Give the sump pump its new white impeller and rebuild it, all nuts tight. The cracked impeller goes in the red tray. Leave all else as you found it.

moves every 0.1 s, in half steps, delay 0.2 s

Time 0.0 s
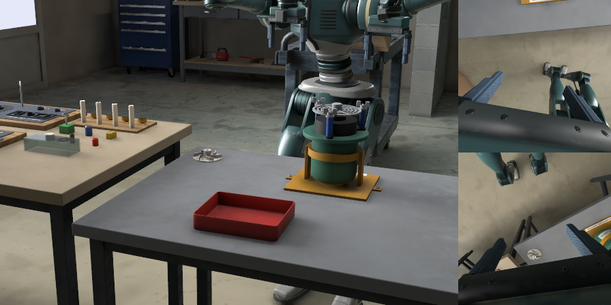C517 R547569772500600500576500435110e490530818 L617572728499600499424500565110e688515755

hold
B503502503
B512507511
B523514521
B534521530
B542527538
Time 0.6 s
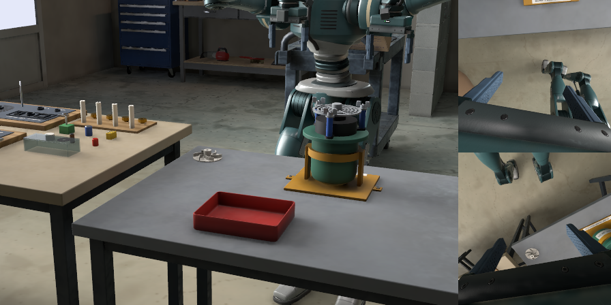C517 R550569762501600500579499438110e490530809 L621572722499600499421500562110e690515753

B548532544
B551534547
B552534547
B549532545
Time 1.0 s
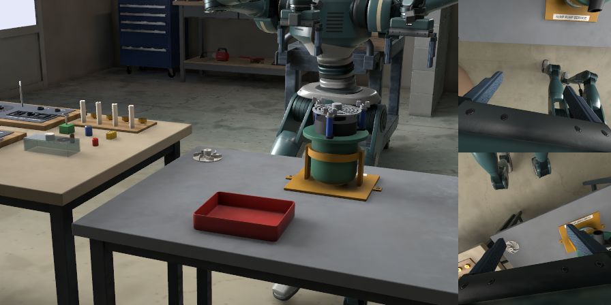C517 R558569735501600500585499448110e494530772 L633572704499600499415500552110e699515742

B544528541
B537524534
B528518525
B517511516
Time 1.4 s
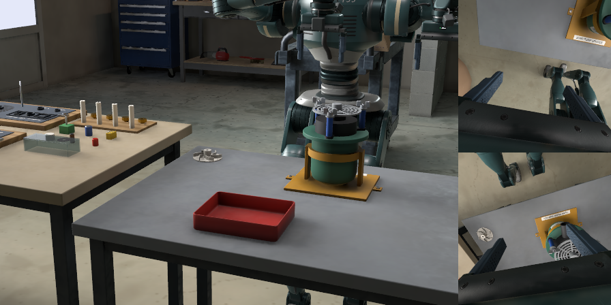C517 R569569707500600500591500459110e501530736 L649572686499600499409500541110e709515732

hold
B500500501
B500500500
B502501501
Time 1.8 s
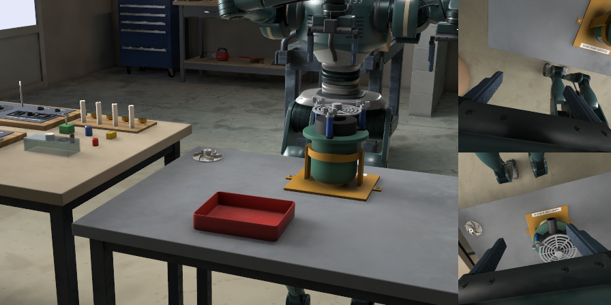C517 R573569702501600500592500462110e504530728 L652572683500600499408500538110e711515730

B504502502
B504502504
B505503504
B505503505
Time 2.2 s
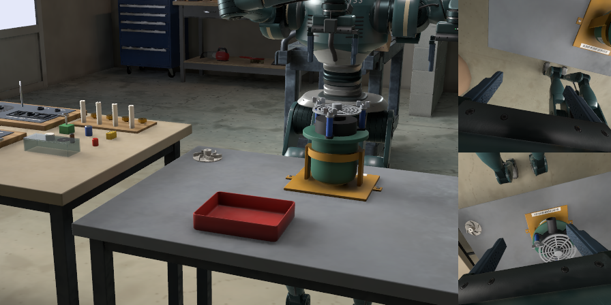C517 R573569700501600500593500462110e504530727 L653572682500600499407500538110e712515730

B506503505
B506504506
B507504506
B508505506
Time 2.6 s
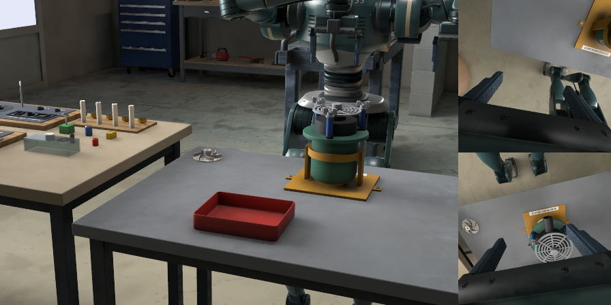C517 R575569697501600500593499464110e506530722 L655572680500600499407500536110e713515729

B508505507
B508505507
B508505508
B509505508
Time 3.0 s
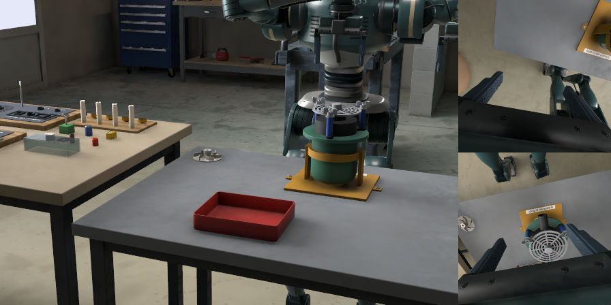C517 R578569692501600500594500466110e508530717 L659572677500600499406500534110e715515727

B509505508
B509505508
B509506508
B509506508
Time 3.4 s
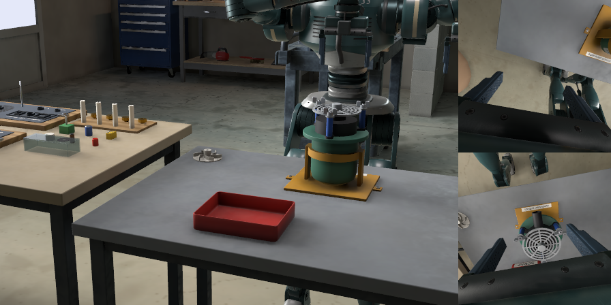C517 R581569687501600500595500468110e510530710 L662572674500600499405500531110e717515726

B509506508
B509505508
B509505508
B508505508
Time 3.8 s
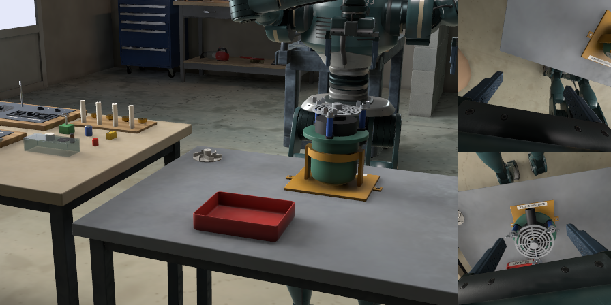C517 R584569683500600500595500470110e513530703 L665572671500600499404500529110e720515724

B508505507
B507504507
B507504506
B507504506
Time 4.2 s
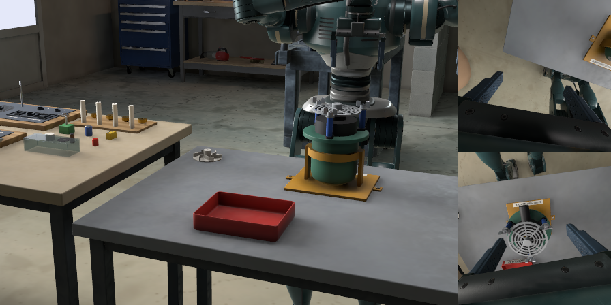C517 R587569678501600500596500473110e516530697 L669572669500600499404500527110e722515723

B506504505
B505503505
B505503504
B504502504
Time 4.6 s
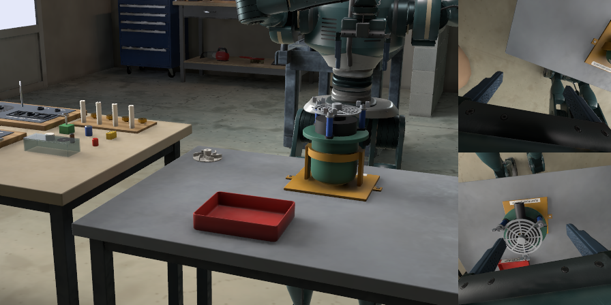C517 R589569676500600500597500474110e518530693 L671572667500600499403500526110e723515722

B503502503
B502502502
B502501501
hold
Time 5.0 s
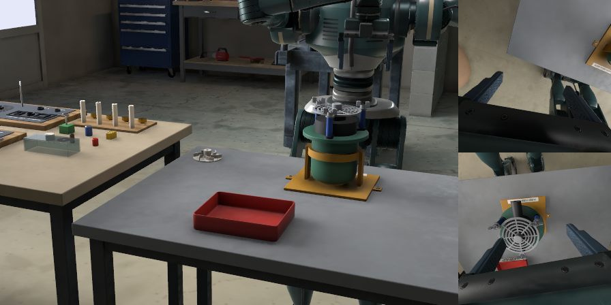C517 R591569674501600500597500475110e519530691 L673572666500600499403500525110e724515721

hold
hold
hold
hold
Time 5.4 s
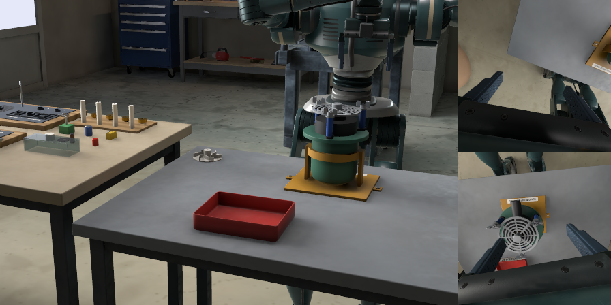C517 R591569674501600500597499475110e519530690 L672572666500600499403500525110e724515721

hold
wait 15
R495502495500516500460e493476507
R489502489500536500460
R480502484500556500460
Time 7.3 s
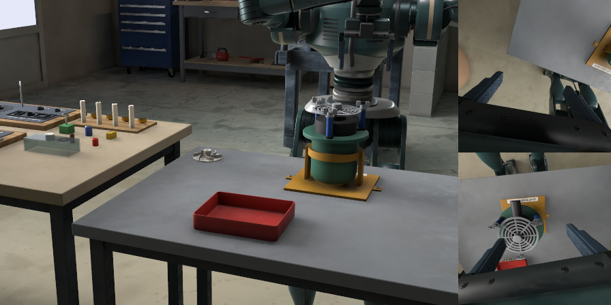C517 R590570673500600500596500471108e518528691 L672572666500600499403500525110e724515721

R476504481500568500460
R473504479500576500460e481486510
R475506479500578500465e481488510
R475506477500580500500
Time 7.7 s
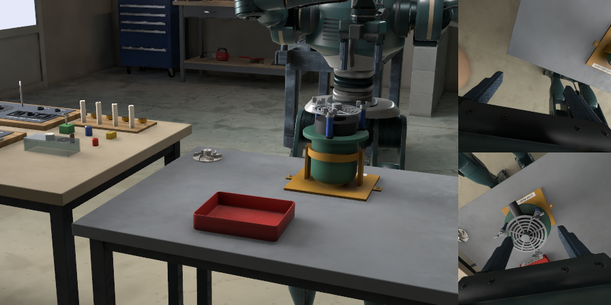C517 R586570669500600500570500429072e515526693 L672572666500600499403500525110e724515721

R473506477500580500500
R473504477500578500500
R473506477500578500500
R475506477500580502500
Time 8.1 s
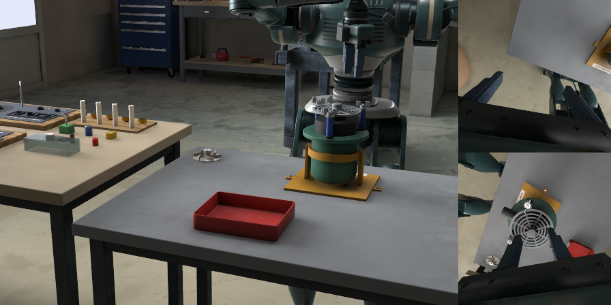C517 R580571664501600500518500402046e511525694 L672572666500600499403500525110e724515721

R475508477500580502500
R475508477498580500500
R473508479498578500500
R473508479500578500500
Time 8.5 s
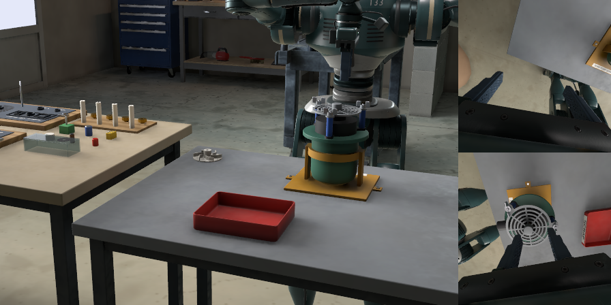C517 R574573659500600500458500409046e509524695 L672572666500600499403500525110e724515721

R475508477500580500500
R475510477500580500500
R475512479500578500500
R475512479500578500500e495492505
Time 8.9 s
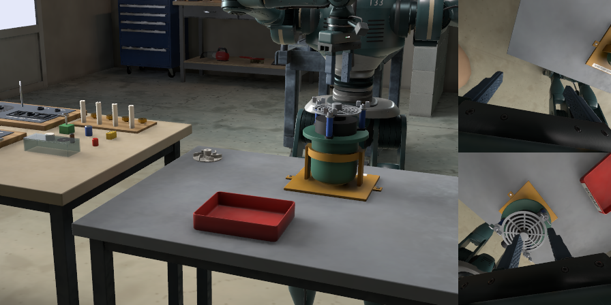C517 R568575653501600500410501456046e507524696 L672572666500600499403500525110e724515721

R475514479498580502500
R478516481498578502500
R482520484500572500500
R487518490500558500500
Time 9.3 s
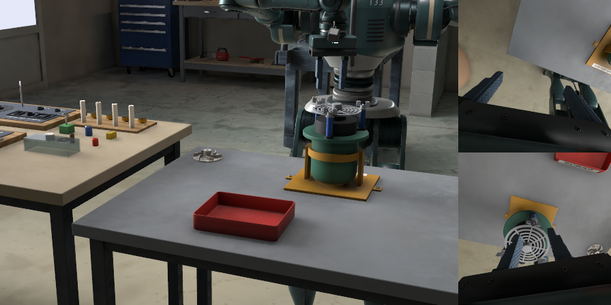C517 R564578649500600500400500506046e506523697 L672572666500600499403500525110e724515721

R493514493500542500500
R498508496500522500500
hold
hold
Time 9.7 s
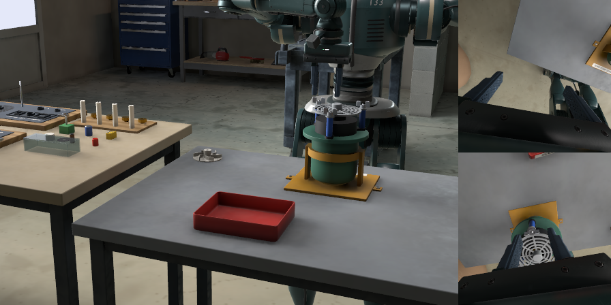C517 R562581647500600500408500539046e505525697 L672572666500600499403500525110e724515721

R498518500
R498536498
R498540496500500500500
R500532498
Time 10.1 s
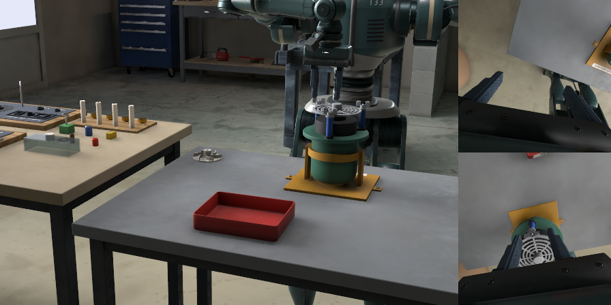C517 R561585647500600500408500538046e505526697 L672572666500600499403500525110e724515721

R500522500
R502516504
R509508521500498500500
R513502539500494500500
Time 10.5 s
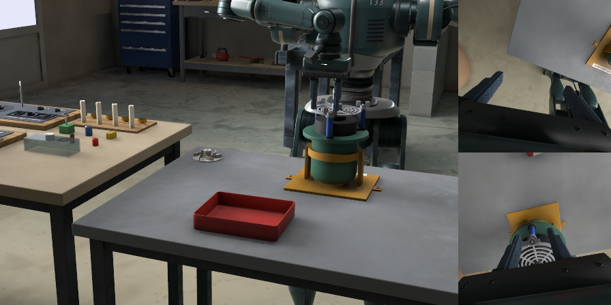C517 R561591647500600500408500538046e505529696 L672572666500600499403500525110e724515721

R508500549502492500500
R495498545500492500500
R479498527500492500500
R469500510502494500500
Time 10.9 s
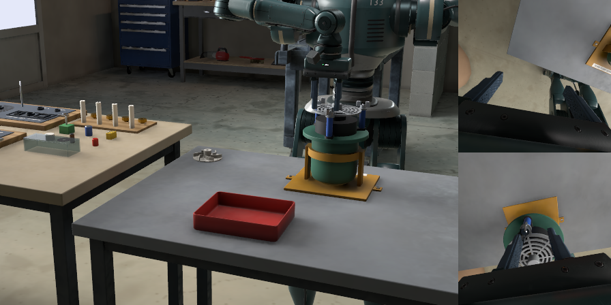C517 R562591656500600499406500534047e501528699 L673572666500600499403500525110e724515721

R465500492502494500500
R465500478500494500500
R476500465500494502500
R490500455500494502500
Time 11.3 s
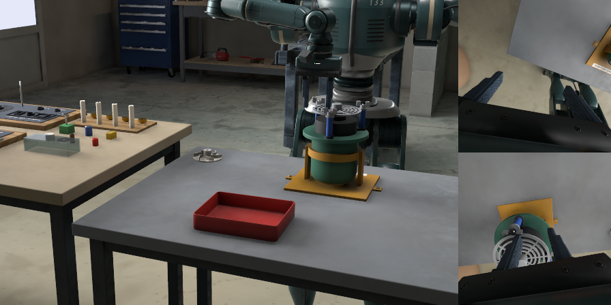C517 R556591654501600500404501529047e497529701 L672572666500600499403500525110e724515721

R509500459500494500500
R523500471500494500500
R531500488498494500500
R537500504498494500500
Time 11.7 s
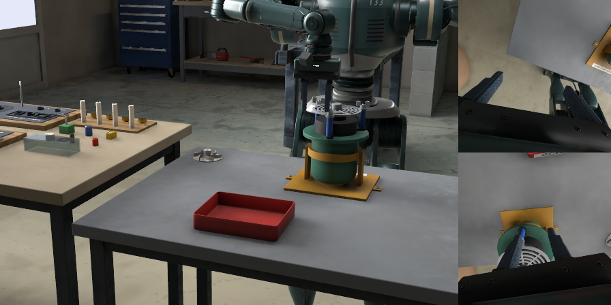C517 R557591647500600501403500524046e502530698 L672572666500600499403500525110e724515721

R531500522500494500500
R518500536500494500500
R503500542500494498500
R488500538500494498500
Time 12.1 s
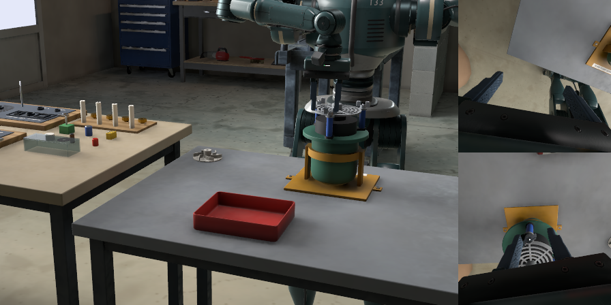C517 R562591650499600500402500520046e504529697 L673572666500600499403500525110e724515721

R474500521502494500500
R466500504502492502500
R464500488502492502500
R470500471500494500500e498496502
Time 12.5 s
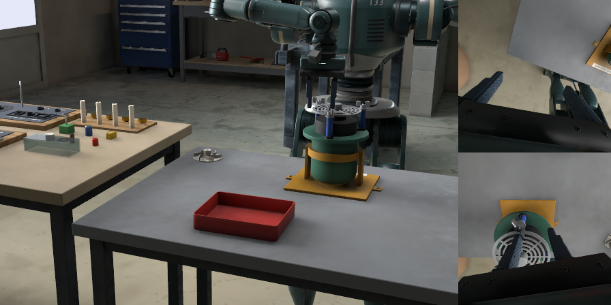C517 R557591655500600500401500514047e498529700 L673572666500600499403500525110e724515721

R483500460500494500500
R498500454
R516500462498496500500
R527500477498494500500
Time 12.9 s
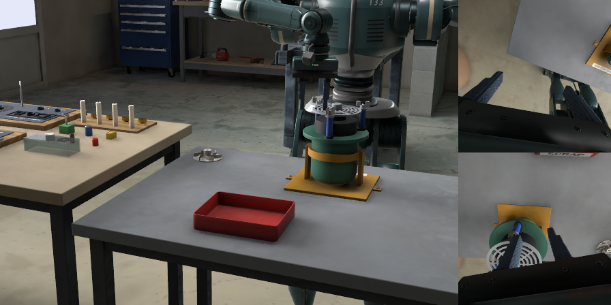C517 R555591647500600500401500510046e500530699 L672572666500600499403500525110e724515721

R534500494498492500500
R535500510500492500500
R527500527500494500500
R513500539500494500500
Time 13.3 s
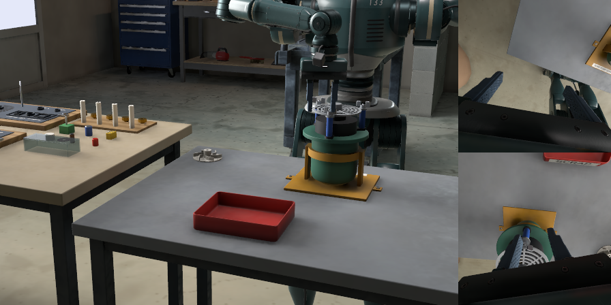C517 R561591647500600500400500504046e505530696 L672572666500600499403500525110e724515721

R495500541500494500500
R482500534500494500500
R472500518502494500500
R466500500502492500500
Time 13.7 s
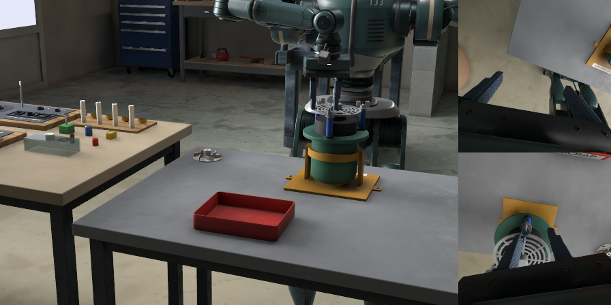C517 R560591654500600499400500500047e501529699 L673572666500600499403500525110e724515721

R468500482500494500500
R474500467500494500500
R491500457500494500500
R509500455500494500500
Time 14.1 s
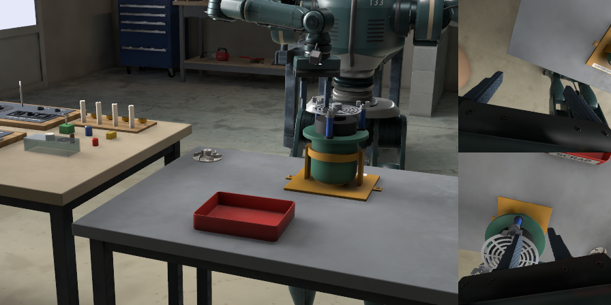C517 R555591651500600500400500495047e498530700 L672572666500600499403500525110e724515721

R524500465500494500500
R532502482500494502500
R532500502498494500500
R534500514498494500500
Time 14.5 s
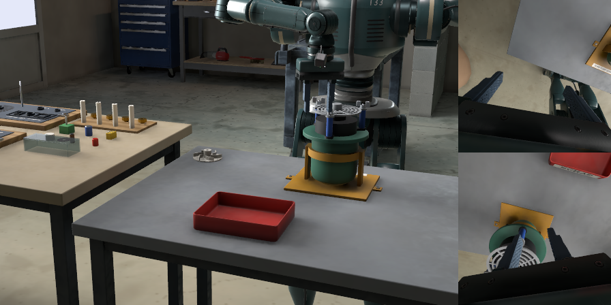C517 R559591644499600500401499490046e505531696 L672572666500600499403500525110e724515721

R534500514
R531500506
R518504512
R503506524
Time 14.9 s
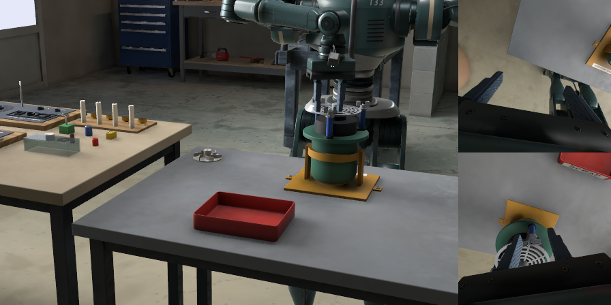C517 R565591646499600500401499487046e508530694 L673572666500600499403500525110e724515721

R496504519
hold
hold
hold
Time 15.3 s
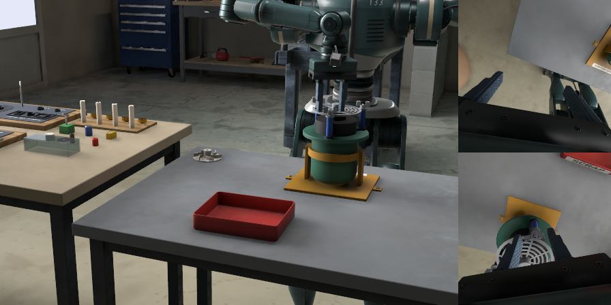C517 R565592649499600500401499488046e506530695 L672572666500600499403500525110e724515721

R500500502500500500460
R500500502500500500460
R500500500500500500460
hold
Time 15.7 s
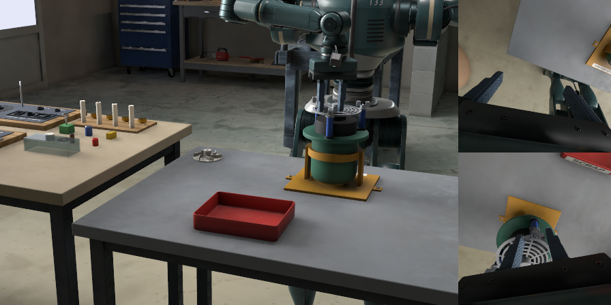C517 R565592649499600500401499488035e506530695 L672572666500600499403500525110e724515721

R500500500500496500500
R500500500500484500500
R500496500500474500500
R500482500500480500500
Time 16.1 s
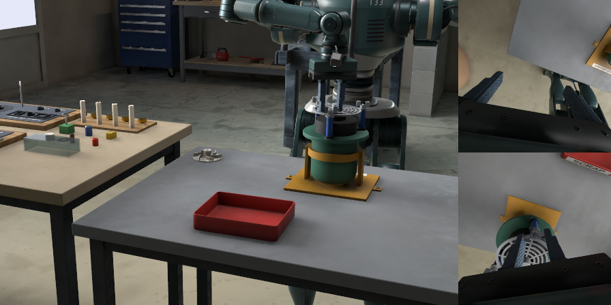C517 R565592649499600500402499482035e506530695 L672572666500600499403500525110e724515721

R496466500
R471466510500502500500
R442474521502508500500
R421494528502510498500
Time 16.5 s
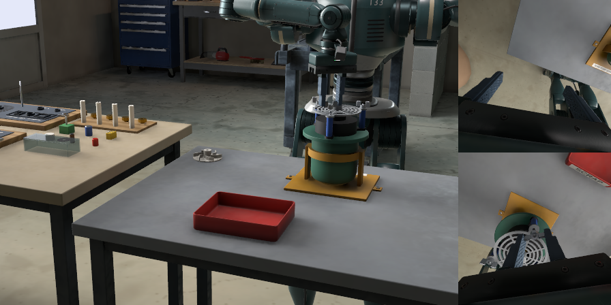C517 R563586650499600499403499474035e504528697 L673572666500600499403500525110e724515721

R411516531500512500500e432504553
R411536533500512500500e436512554
R417548530500510500500e444520551
R425562527500510500500
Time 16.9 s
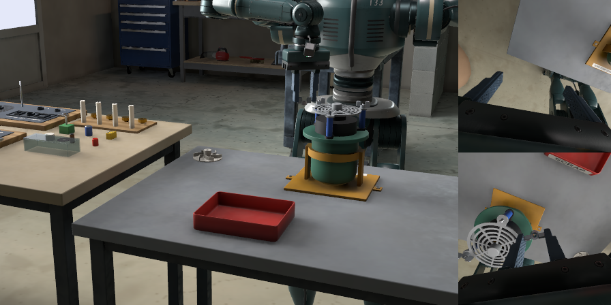C517 R544589656500600499402500483035e489529708 L672572666500600499403500525110e724516721

R434572524500510500500
R442580521500510500500
R452584516500512500500
R461590515500512500500
